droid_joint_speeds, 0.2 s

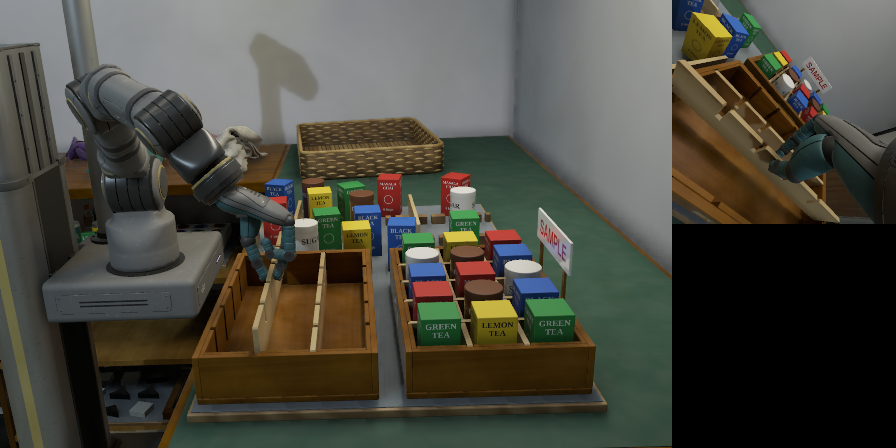R joints 87 40 38 62 7 59 -62, 369 -458 98, 1 -8 -100, 100 -6 2, 0, tips 13 29 104, 14 46 106, 5 37 60. Torso joints 380. Base. Camera 480 -1247 415, -3 95 -31, 100 2 -4

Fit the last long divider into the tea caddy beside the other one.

[0.05, 0.02, 0.00, 0.20, 0.03, -0.19, -0.09, 0.99, 0.000, 0.000, 0.000, 0.000, 0.000, 0.000, 0.000, 0.000, 0.000, 0.000, 0.000, 0.000, 0.00]
